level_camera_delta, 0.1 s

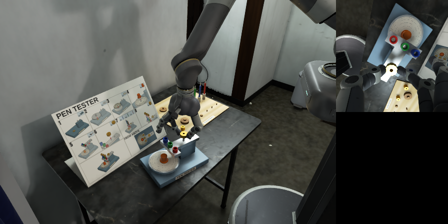R 57 601 734, 0 100 0, -88 0 48, 23, tips 0 -26 175, 30 95 176, 0 21 177, -30 102 174. Base. Camera 745, 0 57 82, 100 1 0

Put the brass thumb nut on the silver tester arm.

R500510501499500501485t500522492i500500500m500467484r500506496 B500500500
